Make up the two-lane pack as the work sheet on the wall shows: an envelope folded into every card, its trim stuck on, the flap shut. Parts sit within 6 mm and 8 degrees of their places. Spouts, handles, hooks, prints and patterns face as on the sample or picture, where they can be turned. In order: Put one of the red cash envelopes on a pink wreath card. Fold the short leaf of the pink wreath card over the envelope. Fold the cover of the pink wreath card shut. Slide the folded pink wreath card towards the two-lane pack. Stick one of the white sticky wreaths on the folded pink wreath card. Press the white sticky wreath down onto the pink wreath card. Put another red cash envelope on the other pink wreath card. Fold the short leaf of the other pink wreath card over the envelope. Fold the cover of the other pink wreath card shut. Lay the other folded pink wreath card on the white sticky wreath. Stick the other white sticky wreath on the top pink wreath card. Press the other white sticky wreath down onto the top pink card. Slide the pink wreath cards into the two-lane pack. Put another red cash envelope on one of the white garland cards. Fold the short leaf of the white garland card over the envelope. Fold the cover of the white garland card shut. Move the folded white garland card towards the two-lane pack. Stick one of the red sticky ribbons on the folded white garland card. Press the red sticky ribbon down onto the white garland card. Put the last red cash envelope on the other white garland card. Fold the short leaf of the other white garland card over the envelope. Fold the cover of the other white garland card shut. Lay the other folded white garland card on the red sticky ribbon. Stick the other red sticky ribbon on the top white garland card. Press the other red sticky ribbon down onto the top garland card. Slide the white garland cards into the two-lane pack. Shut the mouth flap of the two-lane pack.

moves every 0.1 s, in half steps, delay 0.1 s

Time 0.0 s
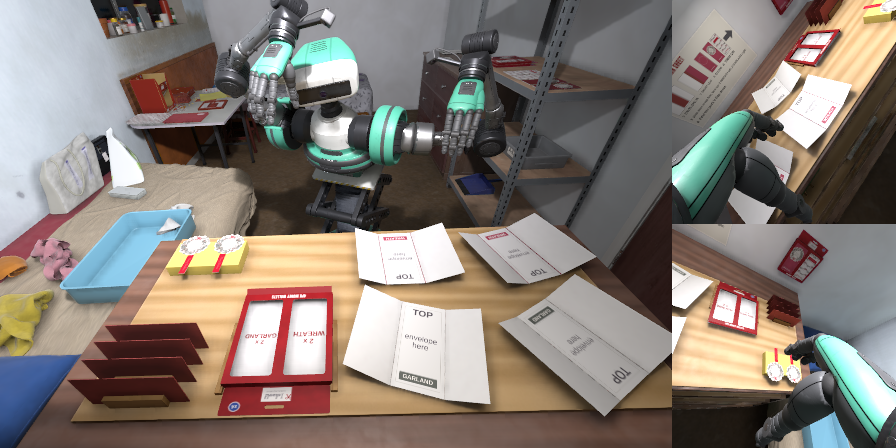C537 R465557426500600500457500410096t515488623i521606624m504606625r487607622l472604602e419550498 L567581431500600500543500590096t515512623i521394624m504394625r487393622l472396602e615601481

hold
Lm500502500
Li498500500m500519499r500511501l500502501
Li496500500m500544485r500542494l502524507
Li495500500m502555462r502563467l506554496
Lm502541456r503551448l507561468
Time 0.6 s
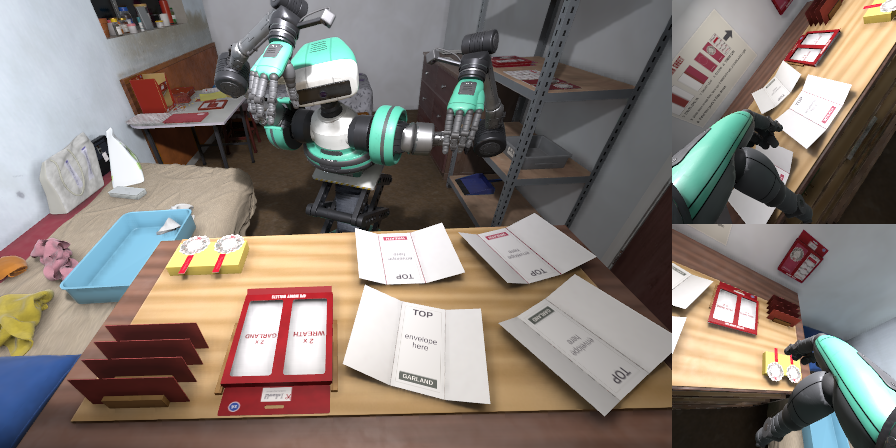C537 R465557426500600500457500410096t515488623i521606624m504606625r487607622l472604602e419550498 L567581431500600500543500590086t515512623i518395624m504428617r487423620l473411608e615601481

Li498500500m502518469l505539455
Ll501511465
Lm500501494l500499484
Lm500500495r500499495l500499494
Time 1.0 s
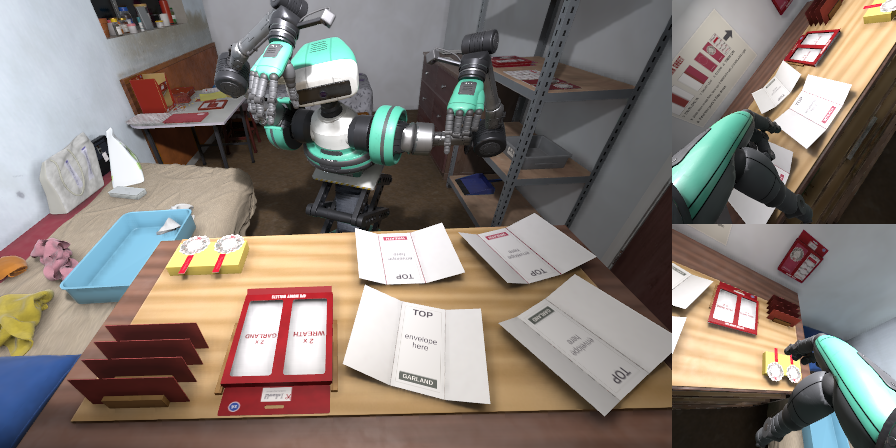C537 R465557426500600500457500410096t515488623i521606624m504606625r487607622l472604602e419550498 L567581431500600500543500590071t515512623i515395624m506457578r490461571l478461563e615601481

Rm500498500
Ri498500500m500481499r500489501l500498501
Ri496500500m500456485r500458494l502476507
Ri495500500m502445462r502437467l506446496
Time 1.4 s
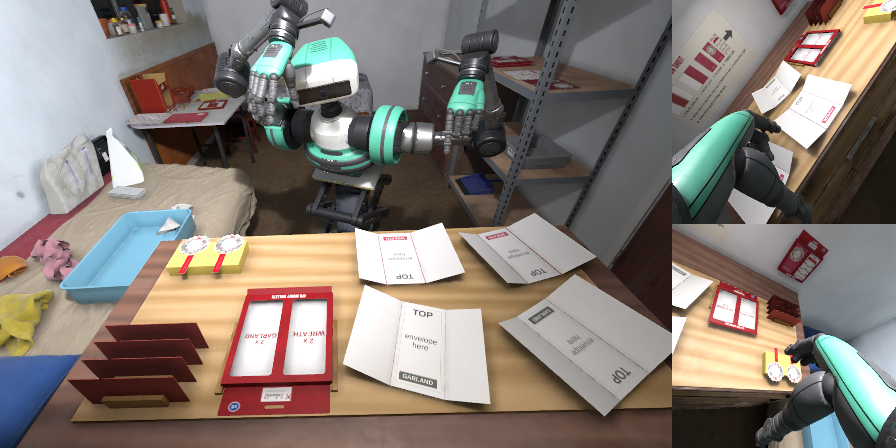C537 R465557426500600500457500410092t515488623i519606624m504584623r487590622l472598605e419550498 L567581431500600500543500590072t515512623i515394624m506457574r490460566l478461560e615601481

Rm502459456r503449447l507439468
Ri498500500m502482469r502477457l505461455
Rl501489465
Rm500499494r500500496l500500486
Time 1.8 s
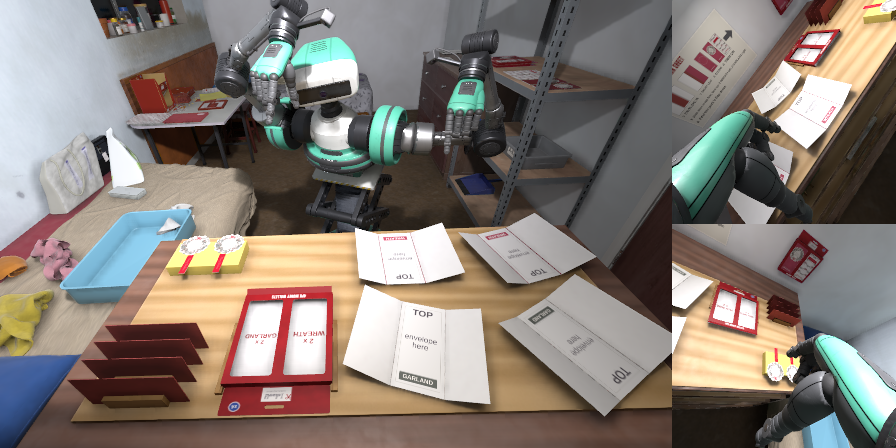C537 R465557426500600500457500410071t515488623i516605624m506543579r490539571l479538566e419550498 L567581431500600500543500590072t515512623i515394624m506457574r490460566l478461560e615601481

Rm500500495r500500498l501500497
R500492502r500500498l501500498 L500492502
R503476506498500500500r500500498e503482504 L503478506498500500500e497494478
R503456508r500500498e505464507 L503460508e496480474
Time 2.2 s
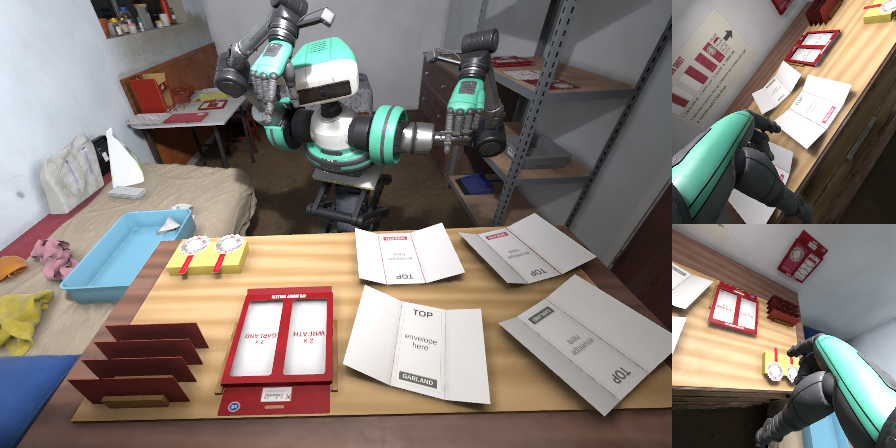C537 R465555426500600500457500410072t515488623i515605624m506543574r490539569l479538562e419549498 L567580431500600500543500590072t515512623i515394624m506457574r490460566l478461560e614601479

R506440509r500500498l500500498e510448511 L503444508e496462476
R503438508e514448510 L503440506500500500500e497450480
R500448502e512450510 L500446502e498450490
R497456496r500501499l500501499e508454509 L500452498e502452498
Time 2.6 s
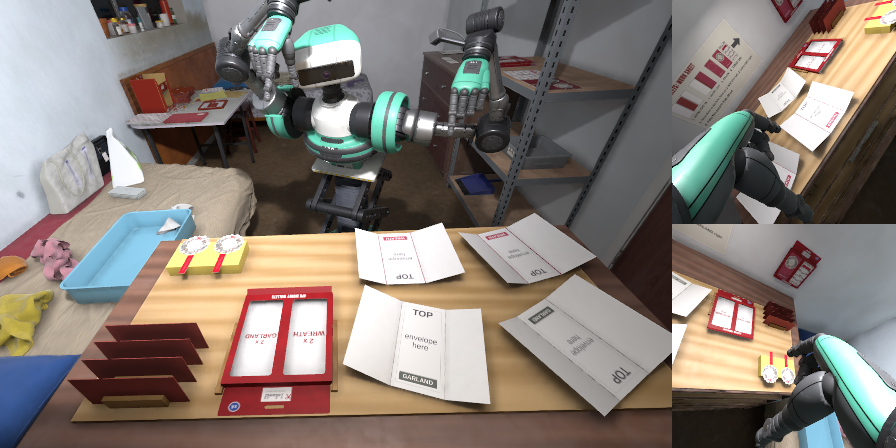C537 R466543428500600499457499410072t515488623i515605624m506543574r490539567l479538560e422538500 L568568432499600499543501590072t515512623i515394624m506457574r490460566l478461560e614592475

R497460496e506456509 L500458498e503454504
R500460498e506454509 L500458498e503456504
R500460498e506456509 L500460498500498500500e503456504
R497466494e503458508 L499464496e503458506
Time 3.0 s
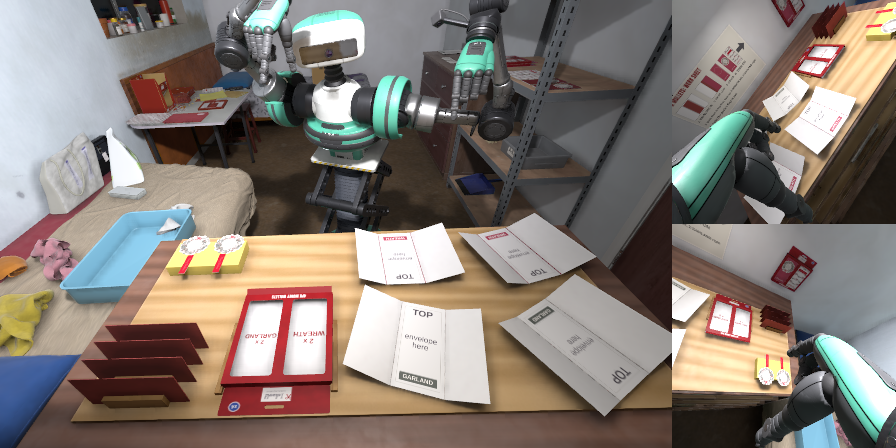C537 R465535427500600499457499410072t515488623i515605624m506543574r490540566l479539559e423529502 L568560432499600499543501590072t515512623i515394624m506457574r490460566l478461560e614583476

R495480493e499466504 L497476496502500498500e504468510
R495496495502500500500 L497492496
R497504496 L497502496
hold
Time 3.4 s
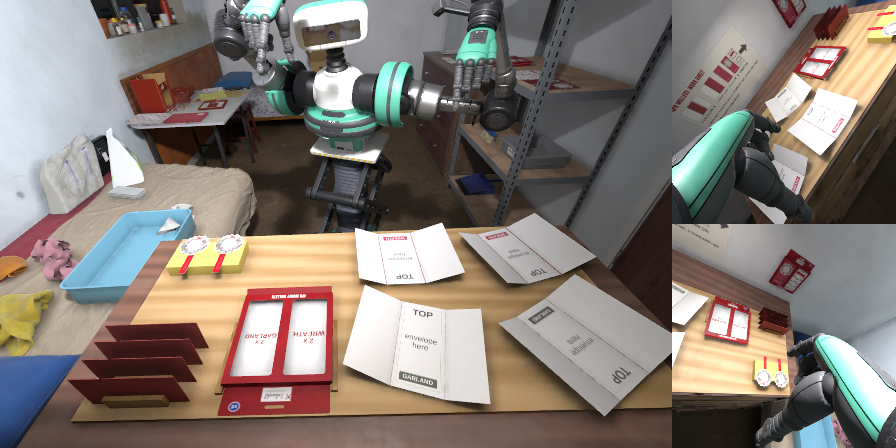C537 R465533427500600500457500410072t515488623i515605624m506543574r490540566l479539559e423525502 L567557431500600500543499590072t515512623i515394624m506457574r490460566l478461560e615579477

hold
hold
hold
R502496502
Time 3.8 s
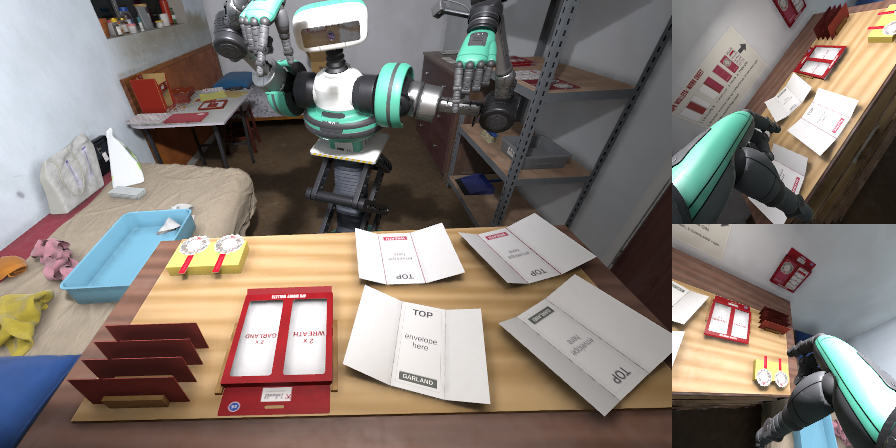C537 R465533426500600500457500410072t515488623i515605624m506543574r490540566l479539559e423525502 L567557431500600500543500590072t515512623i515394624m506457574r490460566l478461560e615579477

R506500497499500494500
R511502494496498488500 L500498500
R517506491495498481500e486504502
R527506492494498473500e483504505
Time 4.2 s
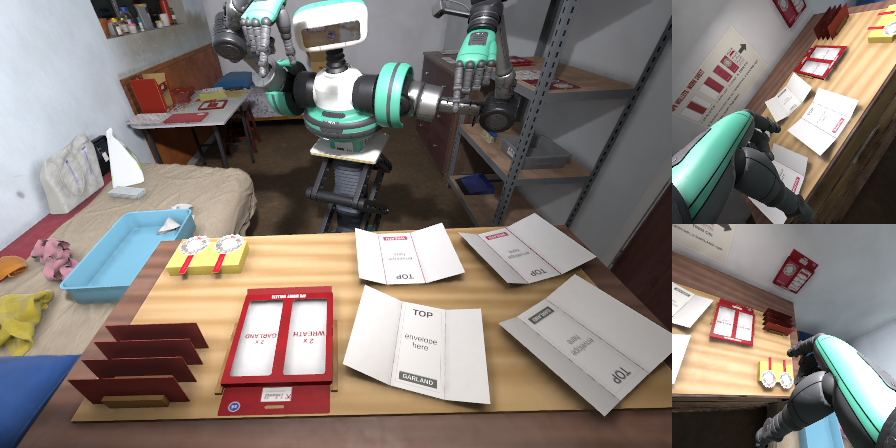C537 R467534425507600498458502409072t515488623i515605624m506543574r490540566l479539559e422526502 L567557431500600500543500590072t515512623i515394624m506457574r490460566l478461560e615579477

R535508490494500462500e480506503
R543506489495500454500e474512504
R549504488495500446500e470514505
R555498491496502436500e467514507
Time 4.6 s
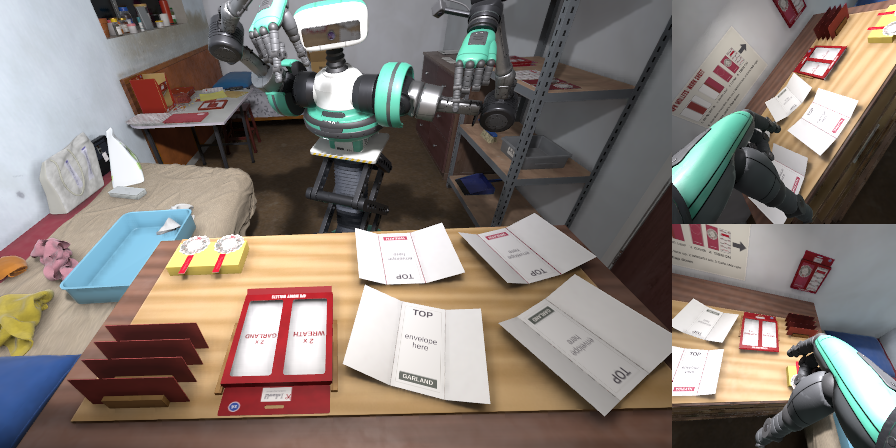C537 R476535423536593495460511409072t515488623i515605624m506543574r490540566l479539559e417528503 L567557431500600500543500590072t515512623i515394624m506457574r490460566l478461560e615579477

R558490497500506425500e461518510
R559478503505508416500e459522511
R556462507511510407500e457524511
R548448510518512400500e454530514
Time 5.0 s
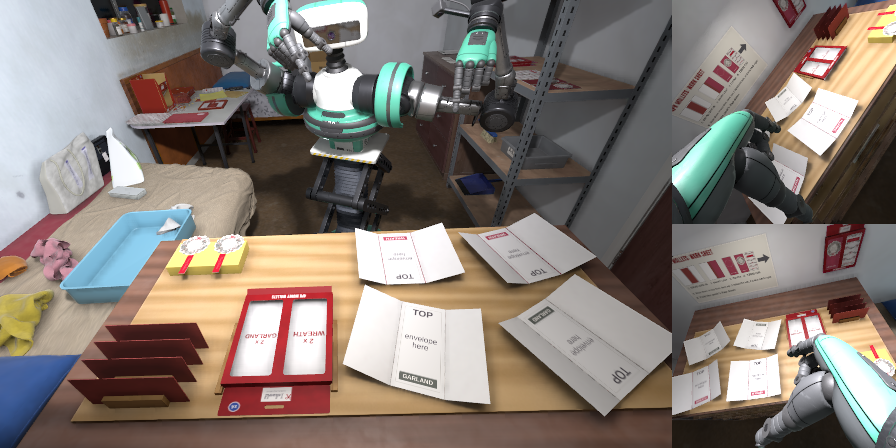C537 R490530423579561494468534412072t515488623i515606624m506543574r490540566l479539559e409532505 L567557431500600500543500590072t515512623i515394624m506457574r490460566l478461560e615579477

R534432511525514391500e452530516
R512418510534516383500e451532520
R485406506541516378500e449534524
R455402499548516373500e450538526
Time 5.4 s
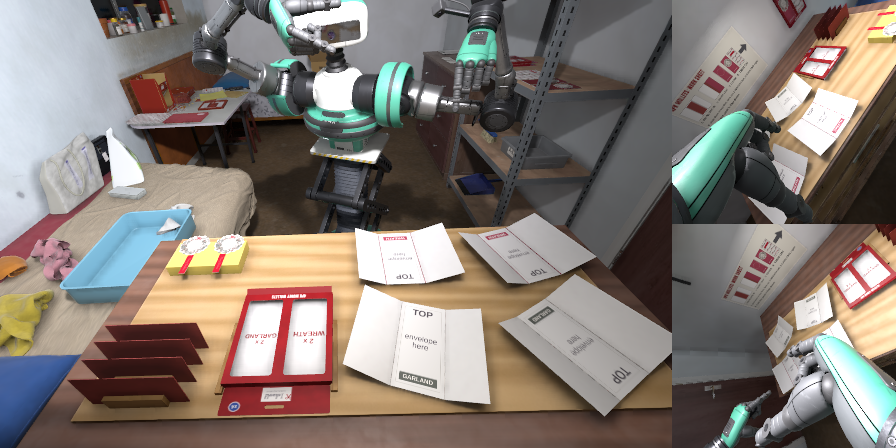C537 R494512424599490489499567425072t515488623i515606624m506543574r490540566l479539559e400538509 L567557431500600500543500590072t515512623i515394624m506457574r490460566l478461560e615579477

R423402490554518368500e449540533
R391416479561518365500e451544532
R364440471565516362500e453542536
R340468465565516360500
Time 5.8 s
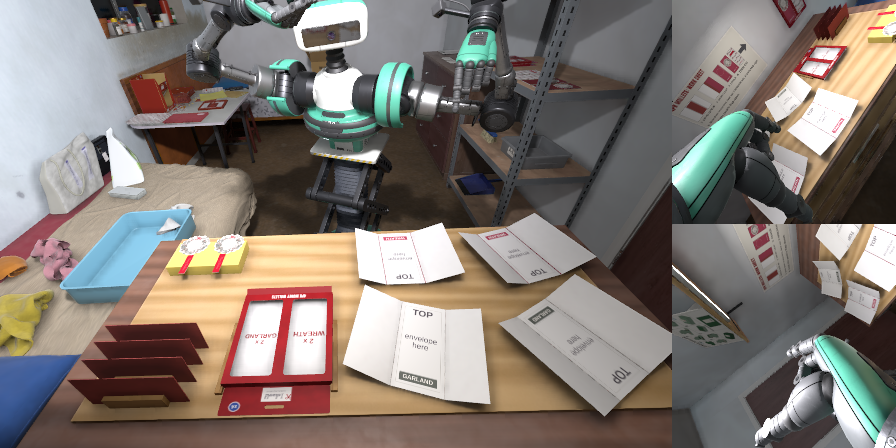C537 R473493419553425460556567451072t515488623i515606624m506543574r490540566l479539559e391545515 L567557431500600500543500590072t515512623i515394624m506457574r490460566l478461560e615579477

R323504460565518362500
R316540463563520362500
R319576470561522365500
R327608481560526369500e469536546
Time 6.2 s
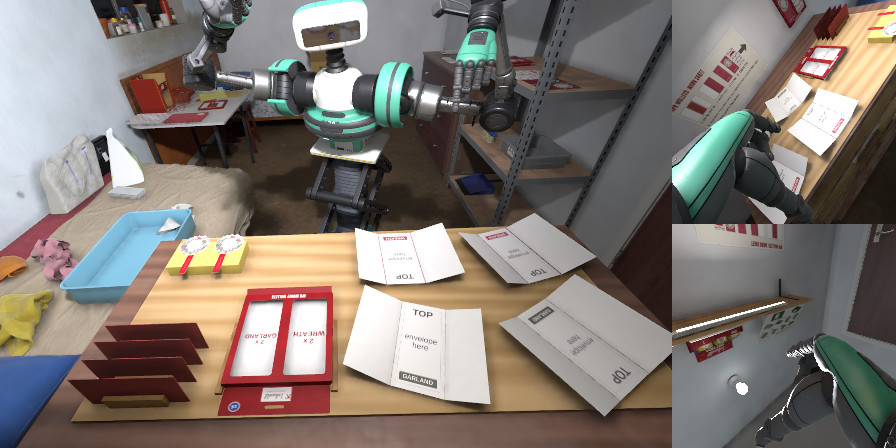C537 R435500410474440425591512460072t515488623i515606624m506543574r490540566l479539559e383554523 L567557431500600500543500590072t515512623i515394624m506457574r490460566l478461560e615579477

R340634497557530373500e473528549
R351654516554536380500e476530551
R362668534552542384500e478532550
R369668556549548391500
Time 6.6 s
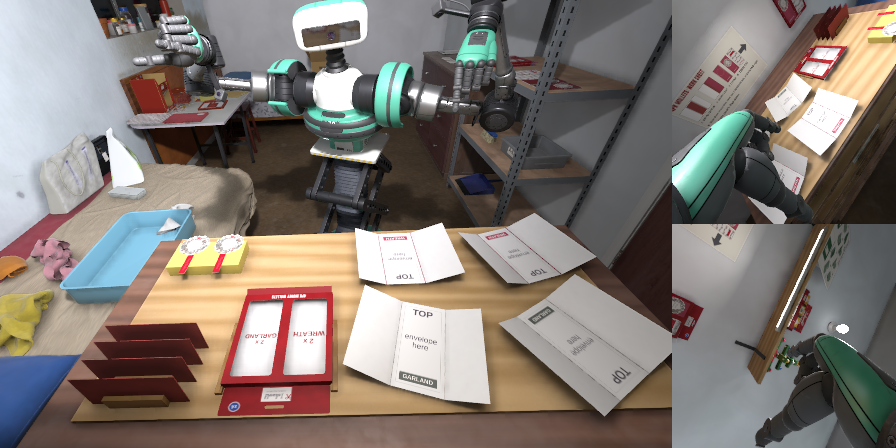C537 R402532412434512426566462435072t515488623i515606624m506543574r490540566l479539559e378560533 L567557431500600500543500590072t515512623i515394624m506457574r490460566l478461560e615579477

R380668574546552397500
R395658590544554408500
R413644599542554418500
R432624604539552429500
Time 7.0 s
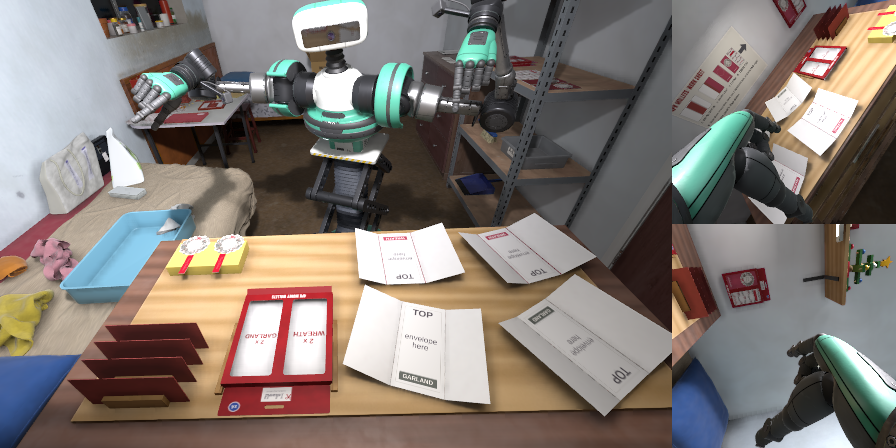C537 R381567430442572463509461409072t515488623i515606624m506543574r490540566l479539559e374566544 L567557431500600500543500590072t515512623i515394624m506457574r490460566l478461560e615579477

R449604601537548437500
R465584595532542448500
R477568583528536457500
R487552571523530466500
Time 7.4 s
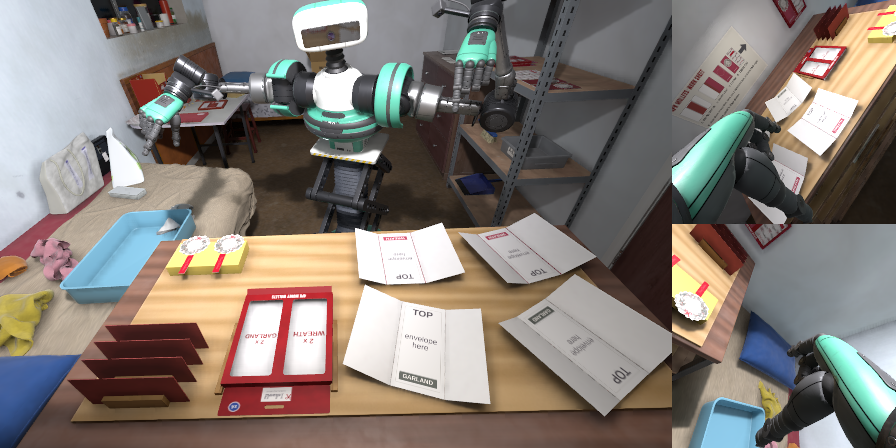C537 R374586451467594496471485406072t515488623i515606624m506543574r490540566l479539559e374569554 L567557431500600500543500590072t515512623i515394624m506457574r490460566l478461560e615579477

R493536556518524475500
R496524539514516484500
R500514522509508491500
hold
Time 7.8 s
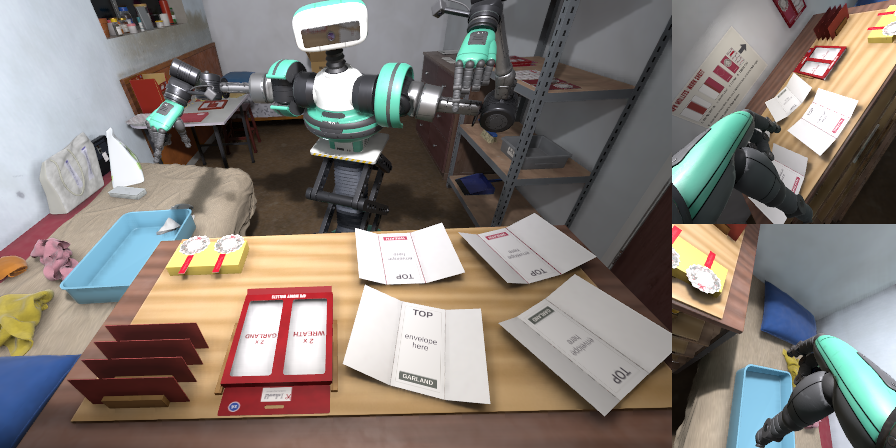C537 R374592460481598508458499409072t515488623i515606624m506543574r490540566l479539559e374570557 L567557431500600500543500590072t515512623i515394624m506457574r490460566l478461560e615579477

hold
R498498500500500500500
hold
R500498500
